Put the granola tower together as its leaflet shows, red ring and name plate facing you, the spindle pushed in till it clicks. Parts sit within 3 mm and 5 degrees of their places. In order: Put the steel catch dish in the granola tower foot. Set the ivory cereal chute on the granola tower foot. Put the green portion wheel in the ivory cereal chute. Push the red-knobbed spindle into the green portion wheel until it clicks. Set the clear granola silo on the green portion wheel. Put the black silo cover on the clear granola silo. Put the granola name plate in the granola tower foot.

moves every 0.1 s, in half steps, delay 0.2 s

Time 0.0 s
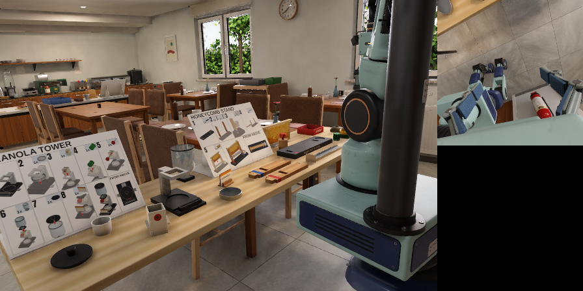C516 R613534479500600501583500556138e586442397

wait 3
Re488498504
R500500500500500500470
R488508504502500501500
R474518509503500502500
R454530517507502505500
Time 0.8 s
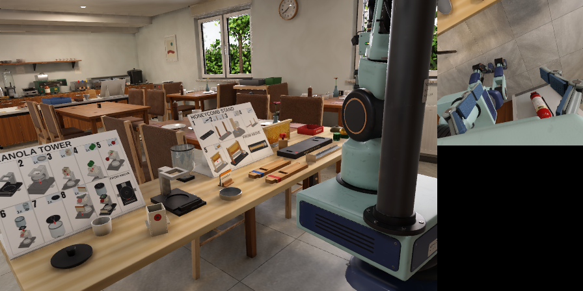C516 R613534479500600501583499556137e585442398

R435542523509504504500
R424550525511504505500
R417554527513502506500
R418554530511502508500
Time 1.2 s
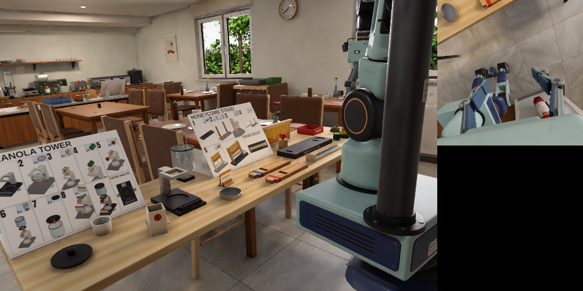C516 R604540482498600505584499555108e585442398

R416554529511504508500
R416554529513504506500
R416554529513504506500
R417554527511504508500
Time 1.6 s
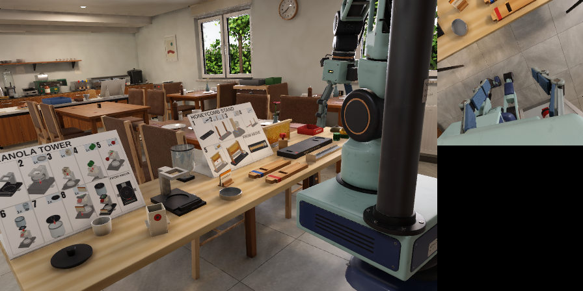C516 R586552489493599513585499553108e583442403

R417554527513502509500
R417554527514502508500
R417554527514504508500
R417554527514504508500
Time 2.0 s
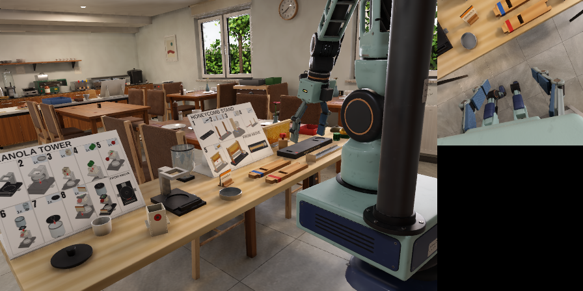C516 R567564495489597522586498550108e579442412

R417556525515504510500
R417556525516504511500
R418554523516504509500
R417556520518504510500
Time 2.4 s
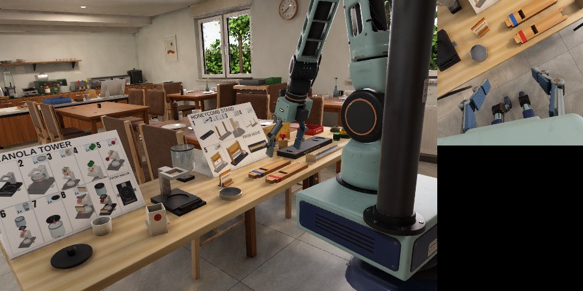C516 R549577501485594532588498547108e571444424

R416556519519504511500e504538596
R416556519521506512500
R410558513520504514500
R420554510520504514500
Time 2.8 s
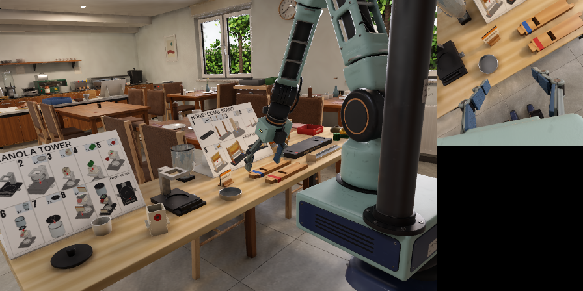C516 R532590506481588544590497544108e567450442

R430550509521504512500
R443540504518504510500
R462526502511502508500
R482512502
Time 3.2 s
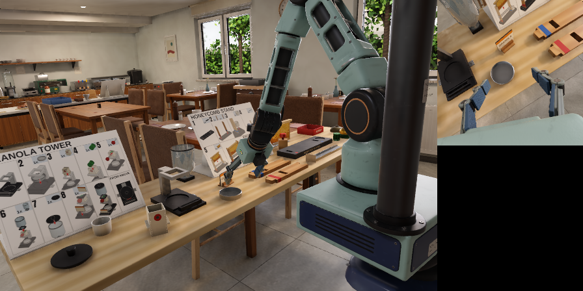C516 R514602509476578557592499540108e559464461

hold
R500500500502500501500
hold
hold
